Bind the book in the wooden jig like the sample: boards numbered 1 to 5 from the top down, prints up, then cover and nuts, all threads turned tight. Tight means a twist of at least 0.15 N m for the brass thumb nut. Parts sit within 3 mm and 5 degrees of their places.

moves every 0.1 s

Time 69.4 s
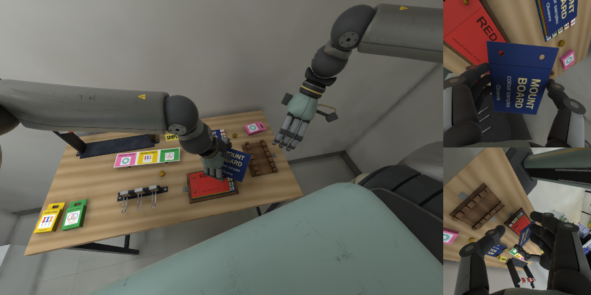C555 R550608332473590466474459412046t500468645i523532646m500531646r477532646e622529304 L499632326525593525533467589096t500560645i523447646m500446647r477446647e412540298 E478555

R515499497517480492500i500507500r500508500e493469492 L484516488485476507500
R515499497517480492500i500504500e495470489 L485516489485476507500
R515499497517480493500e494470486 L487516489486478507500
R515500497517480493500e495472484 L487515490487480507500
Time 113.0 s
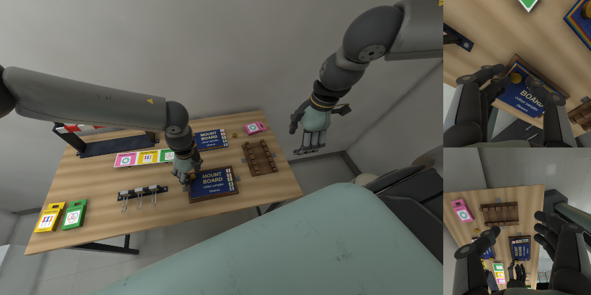C555 R561609332500600500518500402059t500461645i523538646m500538646r477538646e620512294 L469649324500600500569500573025t500524649i523470647m500482646r477471646e416533298 E478555

L499499498500450499500
L499499498500442499500
L500500498500443500500
L500499498500447500500e495514500
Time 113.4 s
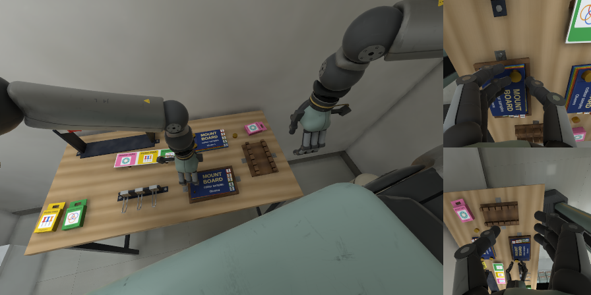C555 R561609332500600500518500402059t500461645i523538646m500538646r477538646e620511294 L469650324500600500490500599025t500524649i523470647m500482646r477471646e413540298 E478555

L500499498500456500500
L500499498500474500500
L500499499
L499500499500499500500
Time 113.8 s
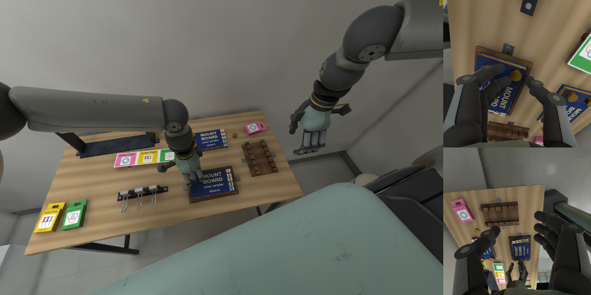C555 R561609332500600500518500402059t500461645i523538646m500538646r477538646e620511294 L469649324500600500459500591024t500524649i523470647m500482646r477471646e411543298 E478555

hold
Lt500489496m500506500
hold
hold
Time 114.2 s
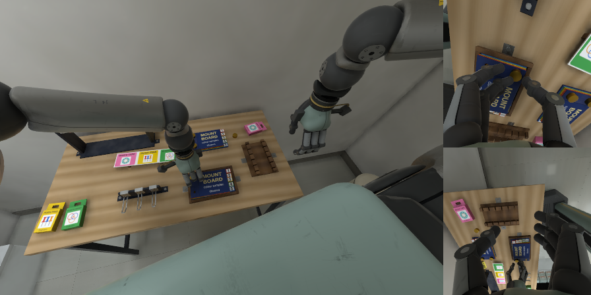C555 R561609332500600500518500402059t500461645i523538646m500538646r477538646e620511294 L469649324500600500459500591014t500518647i523470647m500486647r477471646e411543298 E478555

Lm500503500
Lt500498499
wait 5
L500501496
L500504494
